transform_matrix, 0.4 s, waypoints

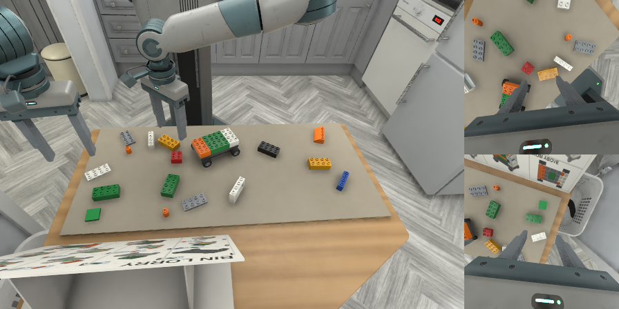R 650 -222 158, 1 0 -100, 15 -99 0, 76. L 502 -16 90, 0 1 -100, -67 -75 -1, 76. Base. Camera 1064 92 594, -67 9 -74, 8 100 5
right matrix: 0.989 0.148 0.005 0.650 0.148 -0.989 0.005 -0.222 0.006 -0.004 -1.000 0.158; gripper: 0.076
left matrix: 0.745 -0.667 0.003 0.502 -0.667 -0.745 0.006 -0.016 -0.002 -0.006 -1.000 0.090; gripper: 0.076
base: 0.000 0.000 0.000

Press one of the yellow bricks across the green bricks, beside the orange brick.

right matrix: 0.989 0.148 0.006 0.650 0.148 -0.989 0.004 -0.220 0.006 -0.003 -1.000 0.159
left matrix: 0.800 -0.600 -0.002 0.492 -0.600 -0.800 -0.001 -0.033 -0.001 0.002 -1.000 0.056
base: 0.000 0.000 -0.001
